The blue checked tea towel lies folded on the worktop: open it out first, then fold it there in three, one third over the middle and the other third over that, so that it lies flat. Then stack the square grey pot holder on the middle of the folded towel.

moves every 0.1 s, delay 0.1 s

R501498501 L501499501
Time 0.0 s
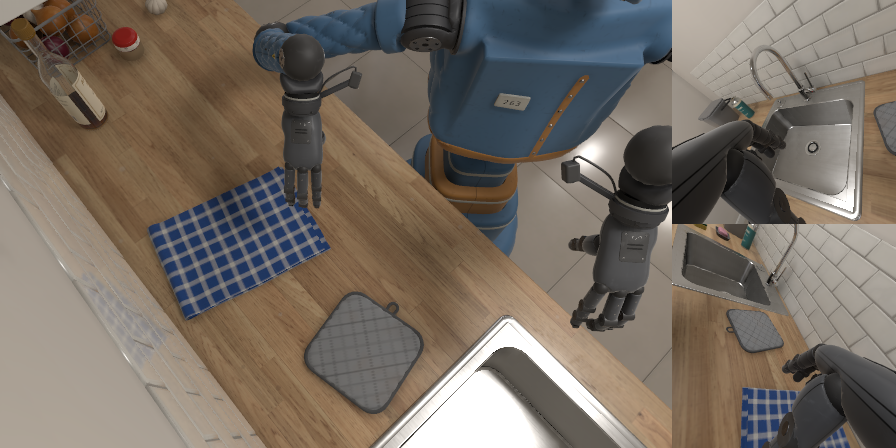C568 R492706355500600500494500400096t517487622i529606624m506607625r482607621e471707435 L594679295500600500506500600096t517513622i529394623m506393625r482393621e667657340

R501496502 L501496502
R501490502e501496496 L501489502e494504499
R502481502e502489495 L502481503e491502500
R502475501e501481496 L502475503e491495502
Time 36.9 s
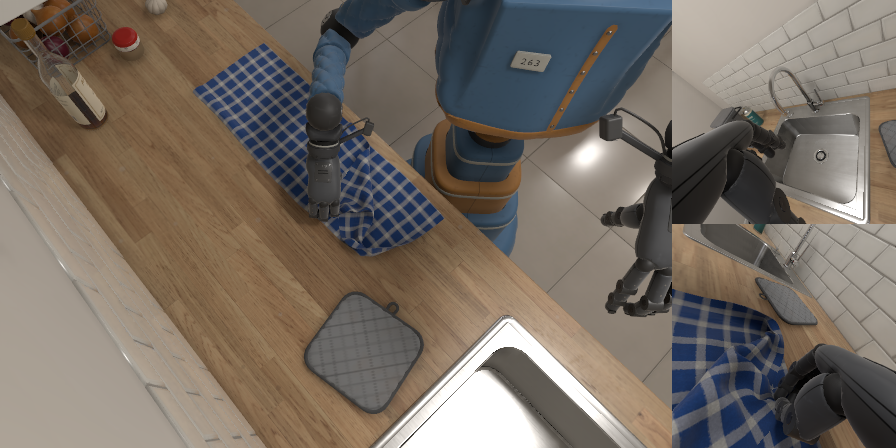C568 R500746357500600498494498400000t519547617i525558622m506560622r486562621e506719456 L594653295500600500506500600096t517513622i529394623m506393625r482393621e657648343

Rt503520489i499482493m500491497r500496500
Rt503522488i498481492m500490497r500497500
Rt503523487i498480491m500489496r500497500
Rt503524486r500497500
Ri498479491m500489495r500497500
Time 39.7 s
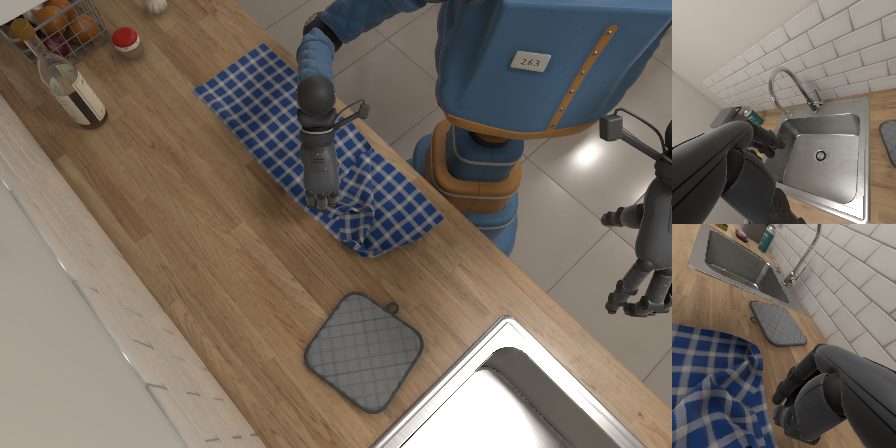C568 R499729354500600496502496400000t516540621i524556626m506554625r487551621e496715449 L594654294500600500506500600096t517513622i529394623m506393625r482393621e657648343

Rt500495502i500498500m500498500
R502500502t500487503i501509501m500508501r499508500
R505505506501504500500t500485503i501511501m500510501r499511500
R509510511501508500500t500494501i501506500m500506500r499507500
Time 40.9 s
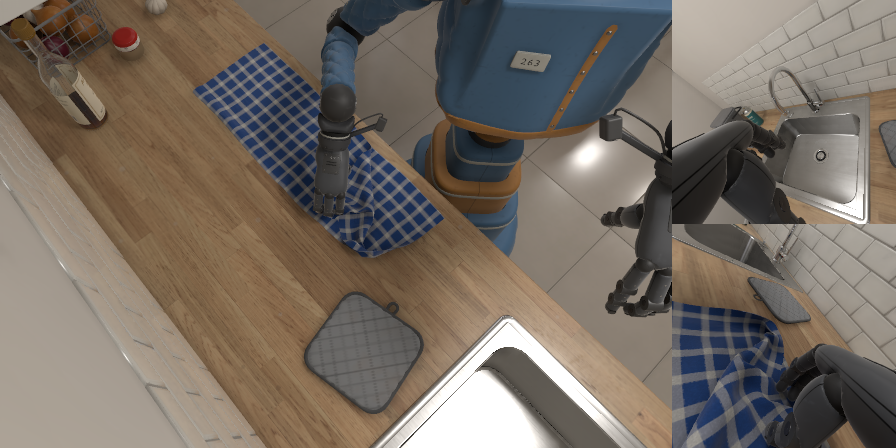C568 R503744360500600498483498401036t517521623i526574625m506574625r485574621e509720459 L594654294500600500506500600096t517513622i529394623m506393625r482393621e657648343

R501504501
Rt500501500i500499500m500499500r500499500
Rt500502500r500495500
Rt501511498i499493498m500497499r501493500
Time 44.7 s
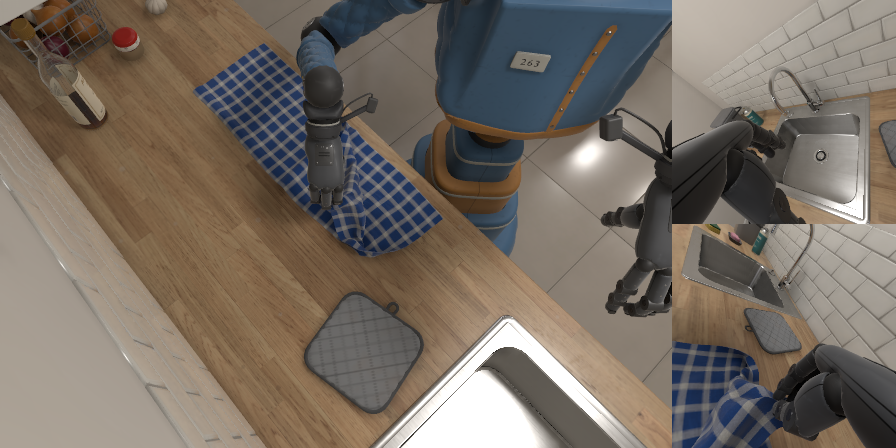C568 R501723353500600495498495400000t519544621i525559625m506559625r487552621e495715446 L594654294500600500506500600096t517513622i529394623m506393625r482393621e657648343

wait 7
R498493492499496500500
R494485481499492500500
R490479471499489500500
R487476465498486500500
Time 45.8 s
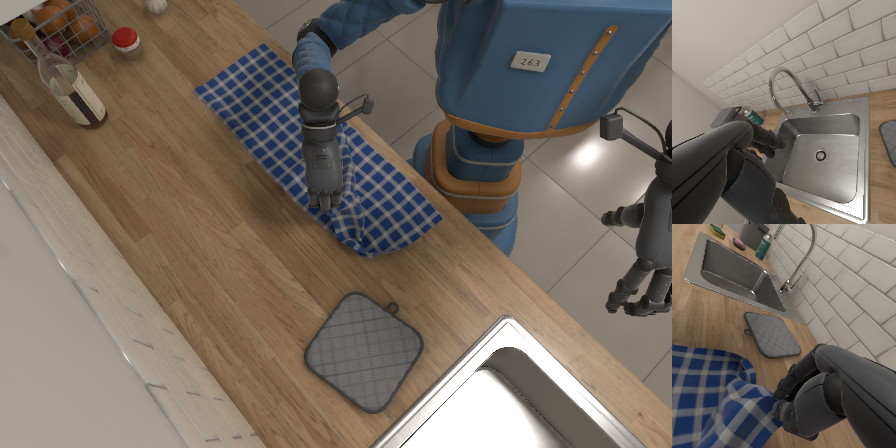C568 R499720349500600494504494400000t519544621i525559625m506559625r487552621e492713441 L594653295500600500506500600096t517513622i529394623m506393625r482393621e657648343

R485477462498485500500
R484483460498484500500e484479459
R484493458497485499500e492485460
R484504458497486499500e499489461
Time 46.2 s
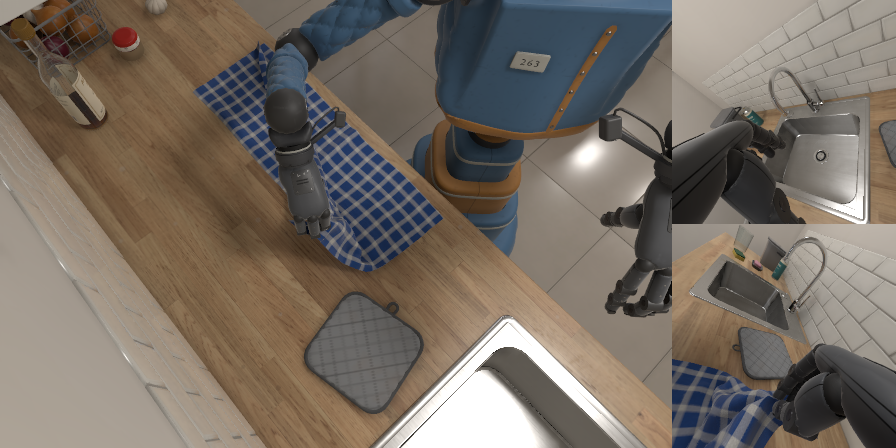C568 R493712332502600493526493404000t519544621i525559625m506559625r487552621e482703425 L594654295500600500506500600096t517513622i529394623m506393625r482393621e657648343

R483514460497486500500e504493462
R484520463497487500500
R487524470498489499500
R490525477498492499500
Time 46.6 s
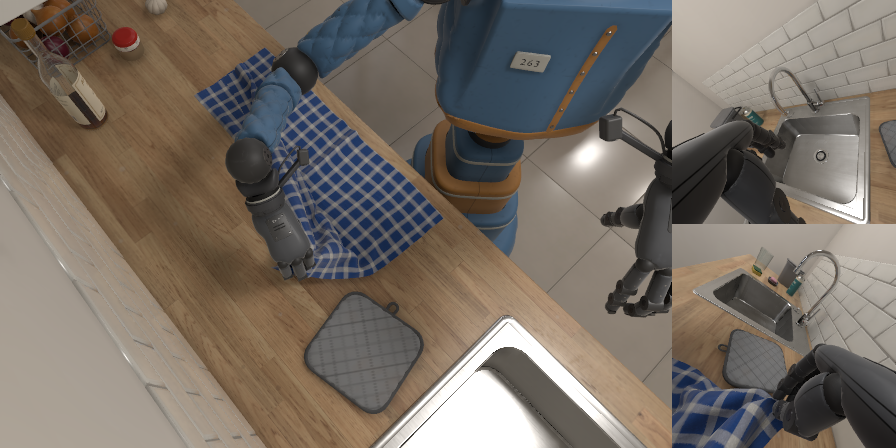C568 R485717314505599490545489412000t519544621i525559625m506559625r487552621e483699408 L594654294500600500506500600096t517513622i529394623m506393625r482393621e657648343

R491526483498494500500
R491527486498495500500
R492527488498496500500
R492527490498497500500
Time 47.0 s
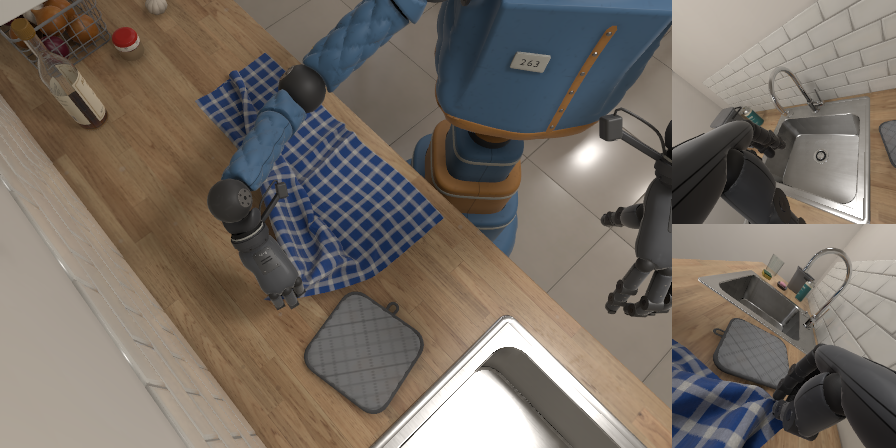C568 R480729305508599489554486417000t519544621i525559625m506559625r487552621e487699398 L594653295500600500506500600096t517513622i529394623m506393625r482393621e657648343

R494523492499497500500
R495517494499497500500
R498508497
R500501500
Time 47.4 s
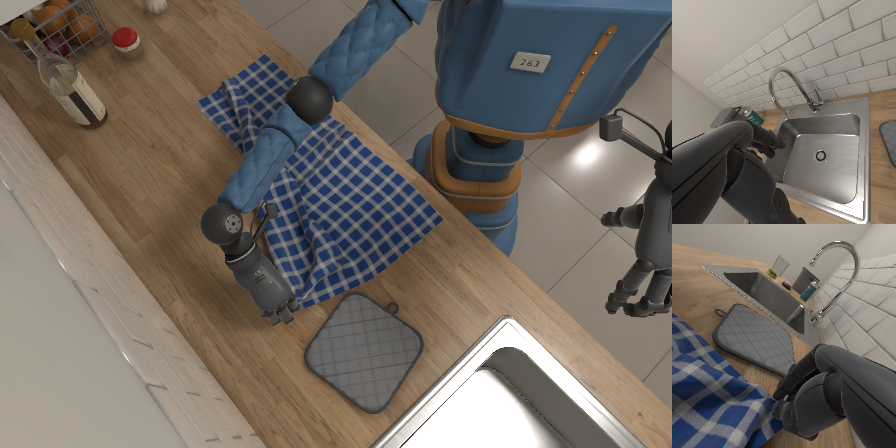C568 R477740300510599488558484420000t519544621i525559625m506559625r487552621e491697391 L594654294500600500506500600096t517513622i529394623m506393625r482393621e657648343

hold
hold
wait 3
R502497502
hold
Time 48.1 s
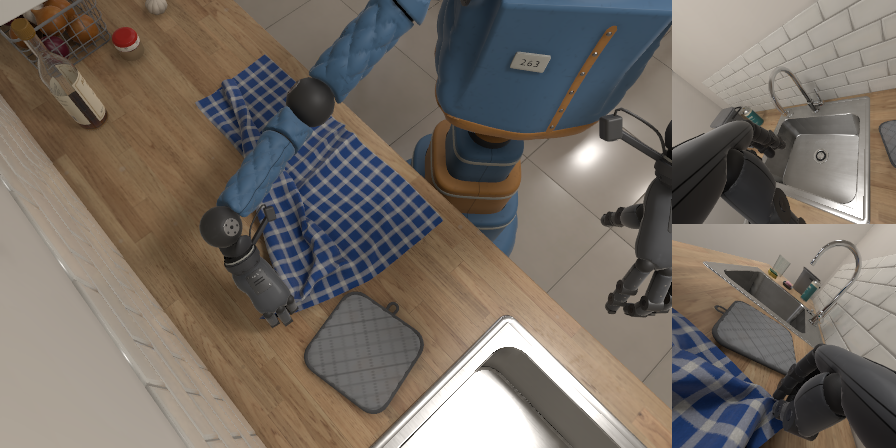C568 R476741300509599487559484420000t519544621i525559625m506559625r487552621e491697390 L594654294500600500506500600096t517513622i529394623m506393625r482393621e657648343

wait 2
Rt503528485i498477490m500488495r500501500
Rt501513494i499487494m500494497r500505500
Rt498494501i500499498m500501499r499509500
Rt498487503i500503500m500504500r499509500
Rt498486503i500504500r499507500
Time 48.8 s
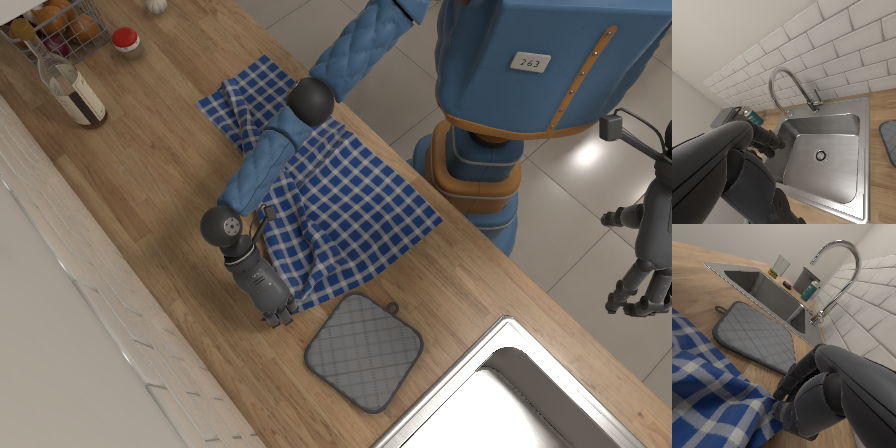C568 R476741300509599487559484420000t518543621i525559624m506559624r487556621e491697390 L594654294500600500506500600096t517513622i529394623m506393625r482393621e657648343

Rt499491502r500503500
Rt500497500
Rt500501500
Rt500496500i500505500m500505500r500505500
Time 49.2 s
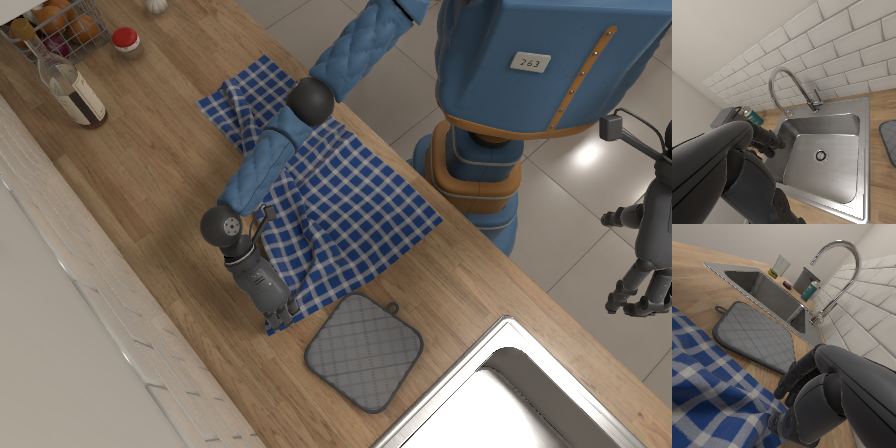C568 R476741300509599487559484420016t517530624i525563624m506563625r486563621e491697390 L594654294500600500506500600096t517513622i529394623m506393625r482393621e657648343

Rt500493500i501507500m500507500r499508500
Rm500506500
hold
hold
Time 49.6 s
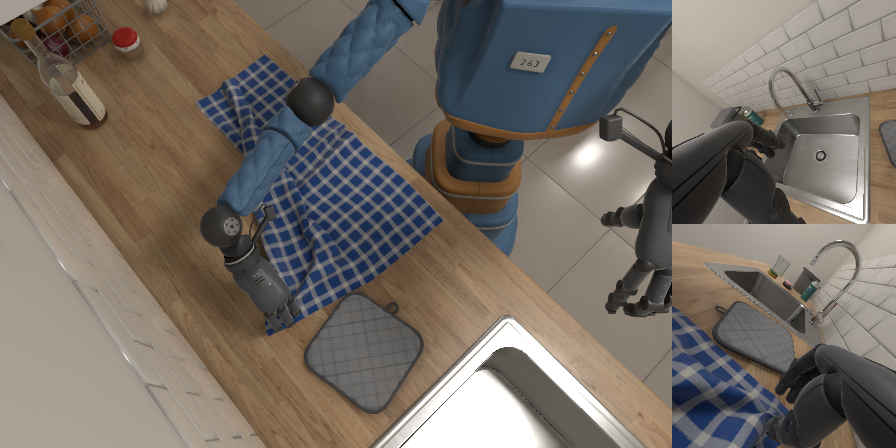C568 R476741300509599487559484420029t517524624i526569624m506569625r485570621e491697390 L594654294500600500506500600096t517513622i529394623m506393625r482393621e657648343

hold
R502492501t500499500i500501500m500501500r500501500
R502481501
R499470506500501500500t500497500i500503500m500503500r500502500
R496461513500502500500
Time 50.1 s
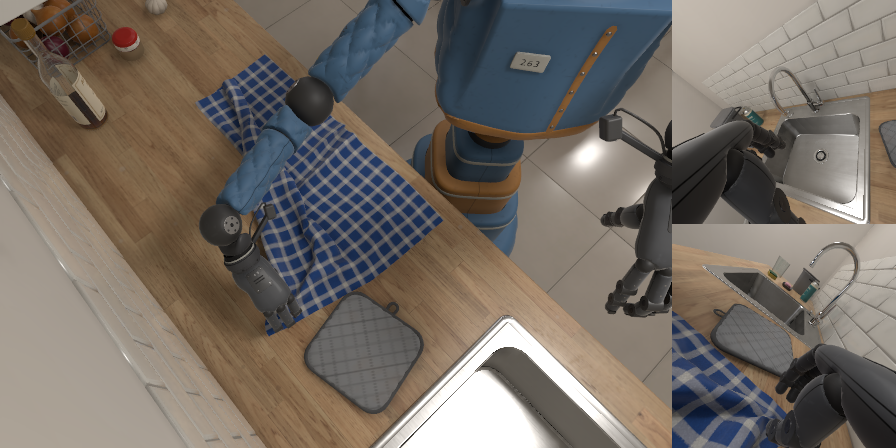C568 R477737300509599487559484421031t517523623i526570624m506571625r485571621e490697391 L594654294500600500506500600096t517513622i529394623m506393625r482393621e657648343

R493465525501503501500r500502500
R488478538502505501500
R484489547502507501500t500499500i500501500m500501500r500501500
R483492549502507500500
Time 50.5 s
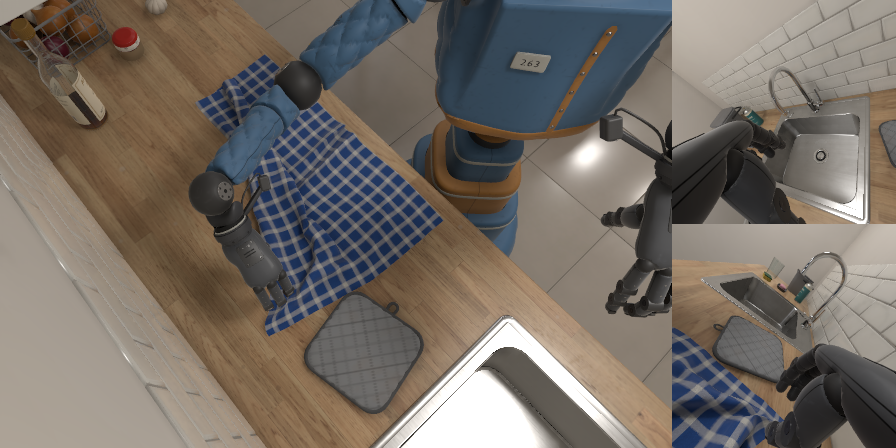C568 R473724310507599488555486417035t516521623i526573624m506573625r485573621e484696402 L594654294500600500506500600096t517513622i529394623m506393625r482393621e657648343

R484492549502507500500t500499500i500501500m500501500r500501500
R484493549503507501500
R484494549503507501500t500498500i500501500m500501500r500501500
R483494549502507501500
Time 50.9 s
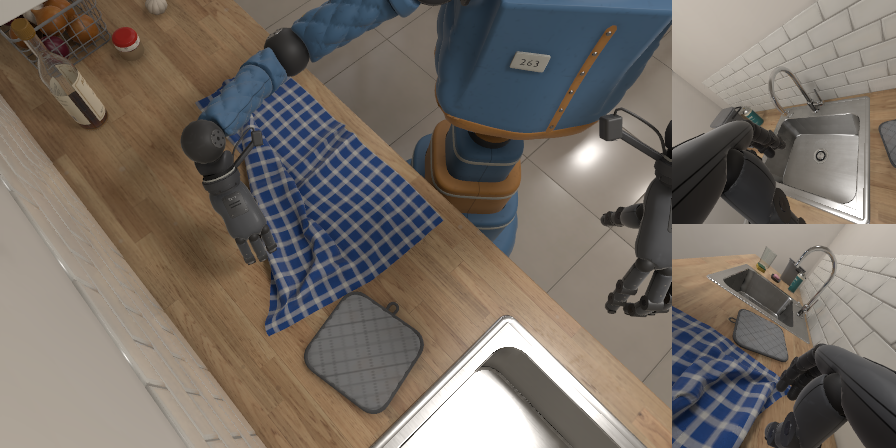C568 R465722331505599491545489411037t516520623i526574625m506574625r485574621e478697423 L594654295500600500506500600096t517513622i529394623m506393625r482393621e657648343

R483496549502507501500i500501500m500501500r500501500
R483498549503506501500
R483499549502506500500t500499500i500501500m500501500r500501500
R482500550502505500500i500501500r500501500
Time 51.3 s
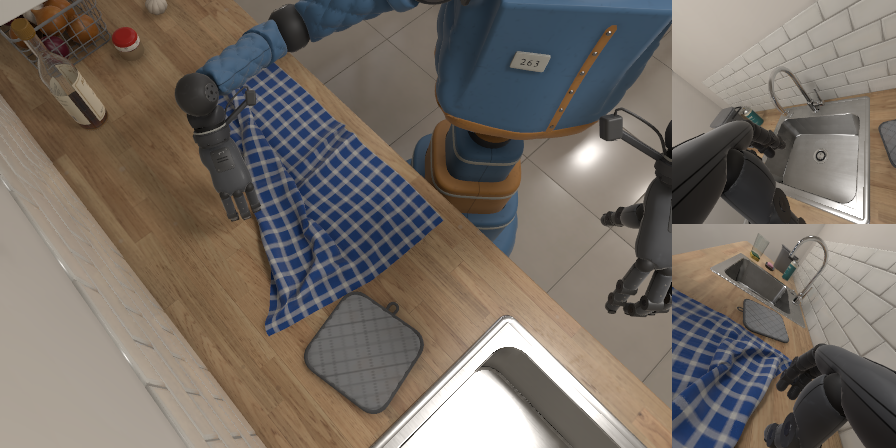C568 R457720352502600493536493407040t516519623i526575625m506575625r485575621e480699439 L594654295500600500506500600096t517513622i529394623m506393625r482393621e657648343

R482501550502505500500t500498500i500502500m500501500r500501500
R483502549501505500500i500501500m500501500r500501500
R483503549501505500500i500501500m500502500r500502500
R482504550502505500500i500501500m500501500r500501500
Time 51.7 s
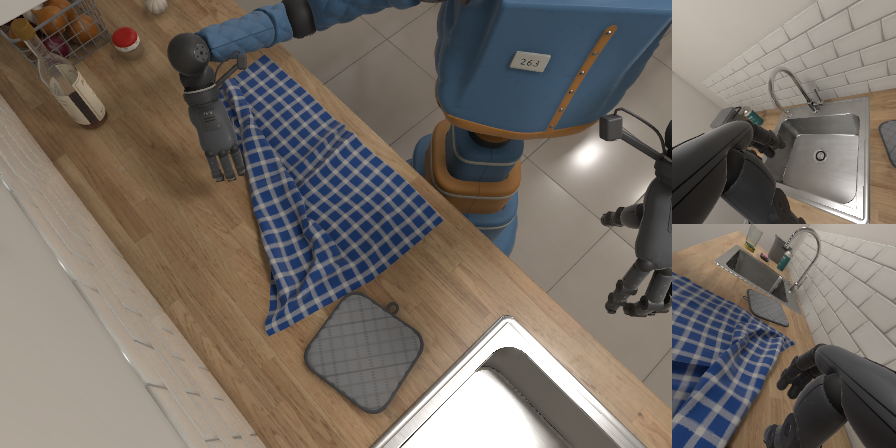C568 R449720373502600494529494404043t516517623i526576625m506576625r485576621e485702451 L594654295500600500506500600096t517513622i529394623m506393625r482393621e657648343

R482504550502505500500t501499500m500501500r500501500
R482504549501505500500i500501500r500501500
R482504549501505500500t500498500i500501500m500501500
R483503549502505500500i500501500m500501500r500501500
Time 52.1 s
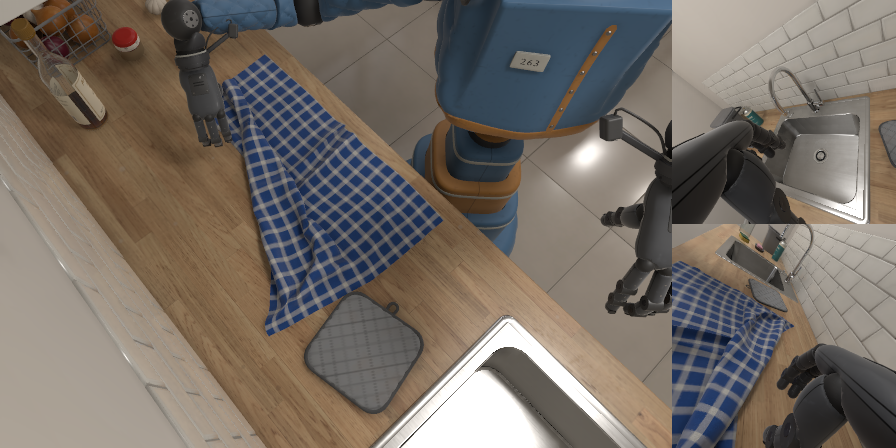C568 R441722395501600495521495402045t517516623i526577625m506578625r485578621e489703460 L594654295500600500506500600096t517513622i529394623m506393625r482393621e657648343

R483503549502505500500i500502500m500502500r500502500
R483503549501505501500t500499500m500501500
R484502547501505501500t500499500m500501500
R485502543501505500500
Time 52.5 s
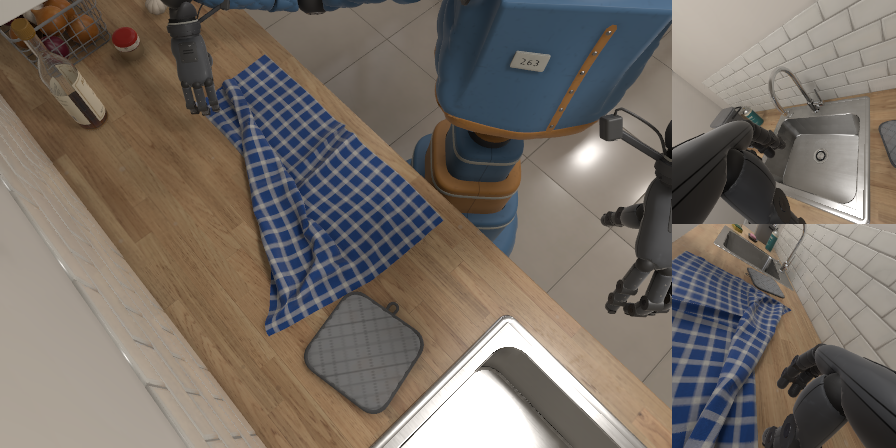C568 R433724416501600497514497401048t517515623i526579625m506579625r485579621e492701467 L594654295500600500506500600096t517513622i529394623m506393625r482393621e657648343

R487501535501504500500
R492500525
R496500514501501501500
R499499506
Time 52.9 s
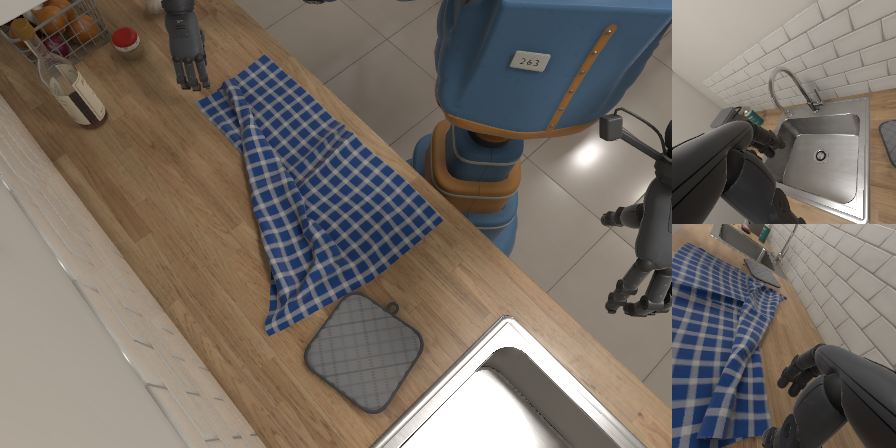C568 R427725431501600497508497400049t517514623i526579625m506579625r484580621e492698471 L594654295500600500506500600096t517513622i529394623m506393625r482393621e657648343

hold
hold
hold
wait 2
R501499500
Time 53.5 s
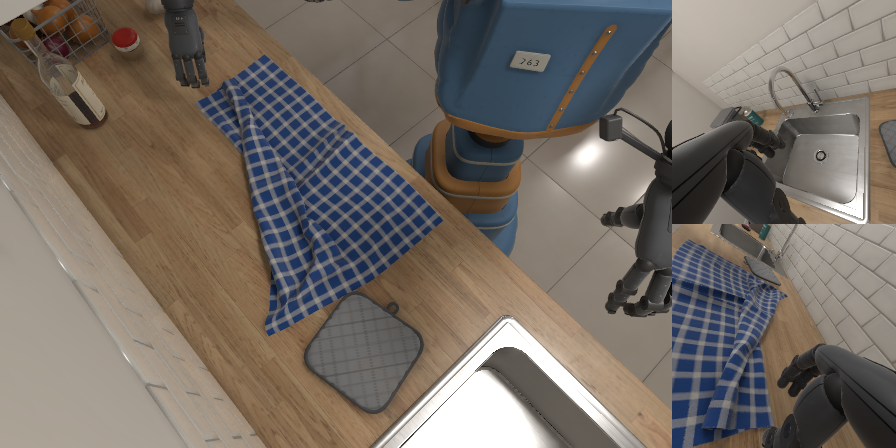C568 R426725432500600498508498400049t517514623i527579625m506579625r484580621e492698471 L594654295500600500506500600096t517513622i529394623m506393625r482393621e657648343

hold
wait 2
R504500501500507500500t500499500i500501500m500501500
R506501502500513500500r500501500
R508502503500516500500
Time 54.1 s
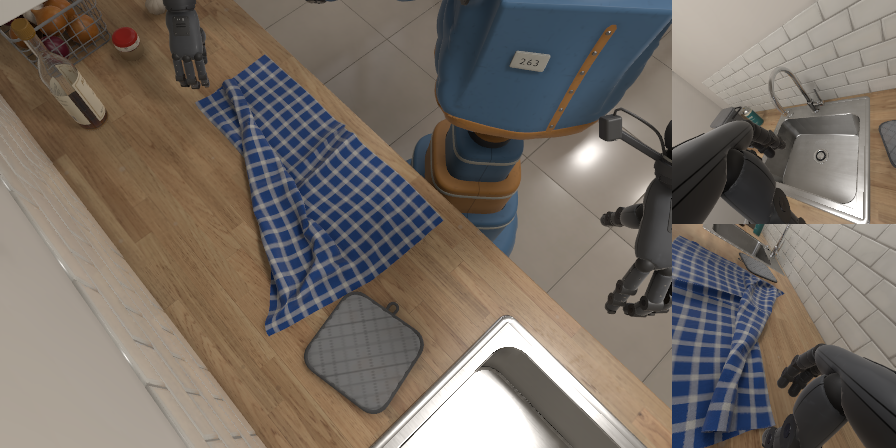C568 R427726432500600498501498400049t517514623i527580625m506580625r484580621e493699471 L594654294500600500506500600096t517513622i529394623m506393625r482393621e657648343

R508503503499518500500
R508504503499519500500
R508503503500519500500
R508503503500519500500
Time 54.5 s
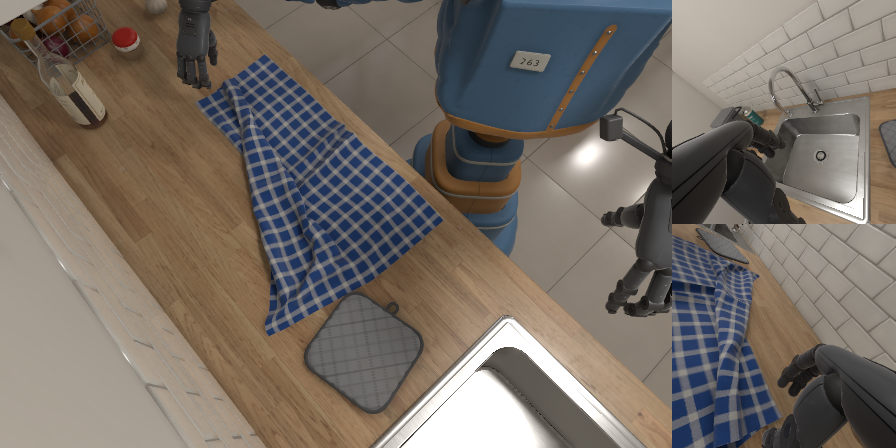C568 R430728433500600498474498403050t516513623i527580625m506580625r484580621e501705474 L594654295500600500506500600096t517513622i529394623m506393625r482393621e657648343

R508503503499519501500t500499500i500501500m500501500r500501500
R508503503499518501500
R508503503500518500500
R508503502500519500500
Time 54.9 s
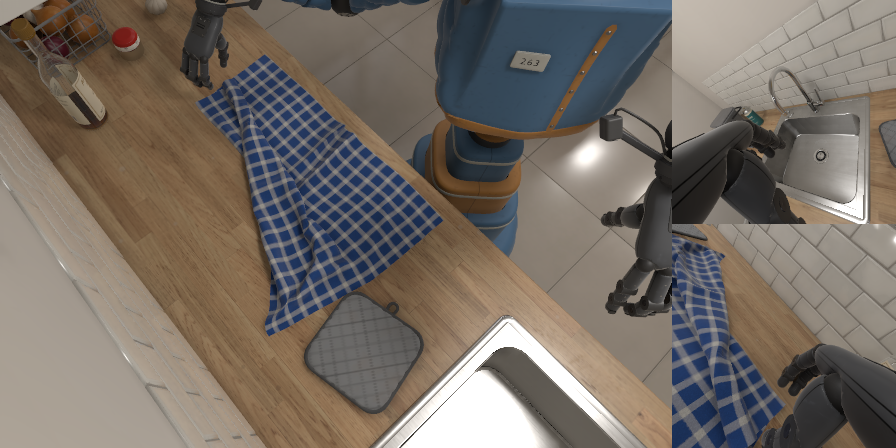C568 R433730434498600498448497415052t516513623i527581624m506581625r484581621e510711475 L594654295500600500506500600096t517513622i529394623m506393625r482393621e657648343

R509503502500519500500e518515493
R509503503500518500500
R508504503499518500500t500499500i500501500m500501500r500501500
R507504503499519500500
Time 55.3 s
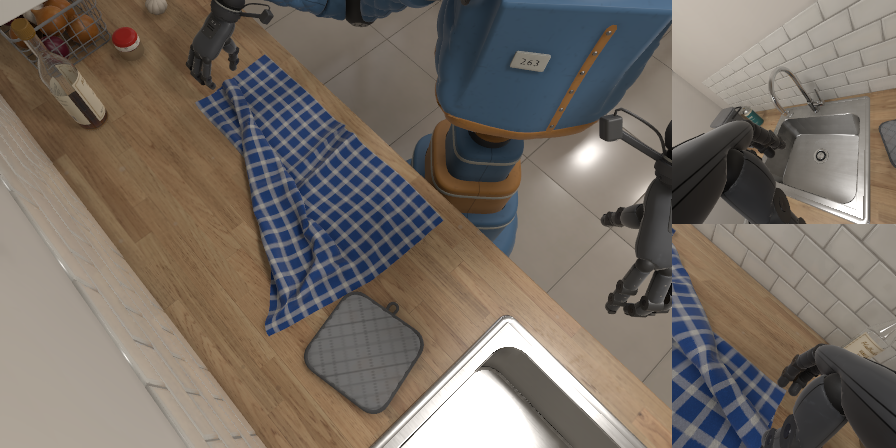C568 R436732435498600498426497433052t516513623i527581624m506581625r484581621e518717473 L594654294500600500506500600096t517513622i529394623m506393625r482393621e657648343

R507504502500518500500
R506508502500514501500
R505513502500510501500
R504517502500506500500
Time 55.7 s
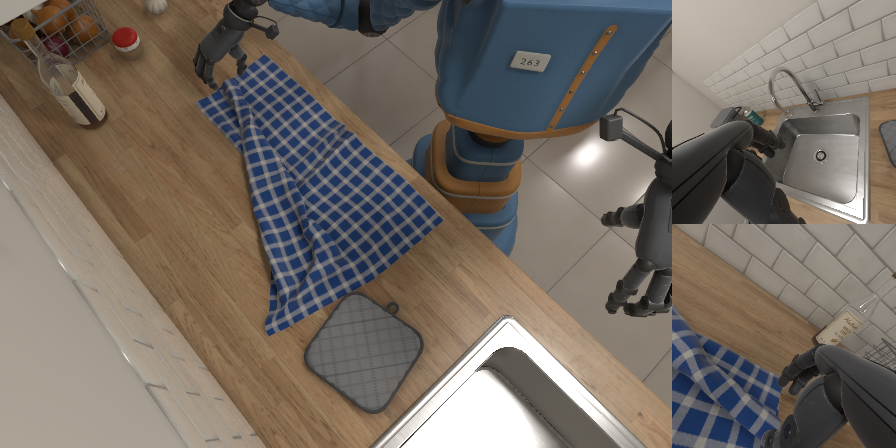C568 R439735435497600498412496453053t516512623i527582624m506582625r484582621e525722469 L594654294500600500506500600096t517513622i529394623m506393625r482393621e657648343

R502517501
R502516501
R501512501
R501506501
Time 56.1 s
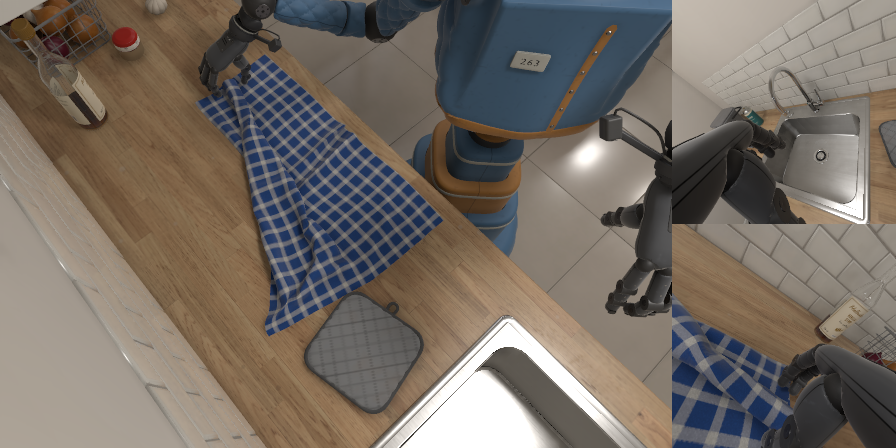C568 R439743436497600498410497456053t516512623i527582624m506582625r484582621e529724467 L594654295500600500506500600096t517513622i529394623m506393625r482393621e657648343

hold
hold
Rt500502500i500497500m500497500r500497500
Rt501506500m500498500
Rt500502500i500498500m500498500r500498500
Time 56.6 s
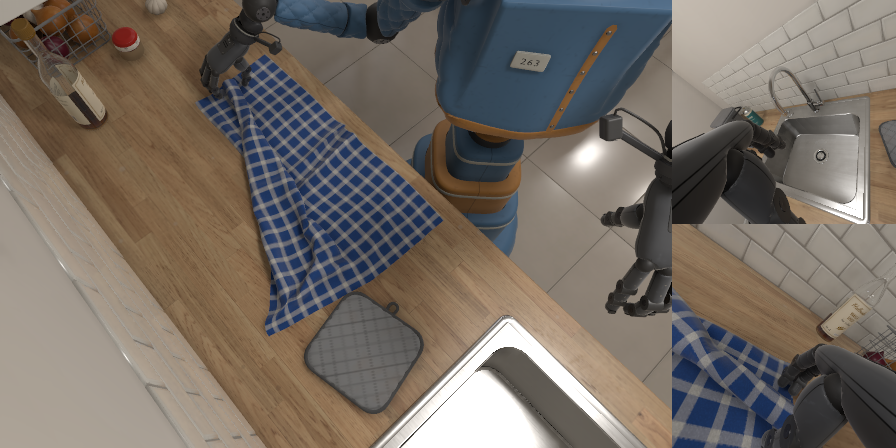C568 R439744435497600499410496456051t516513624i527580625m506581625r484581621e530725467 L594654295500600500506500600096t517513622i529394623m506393625r482393621e657648343

Rt501507500i500496500m500498500
Rt500502500i500497500m500497500r500497500
Rt500503500i500498500m500498500
Rt500510498i500494499m500496499r501494500
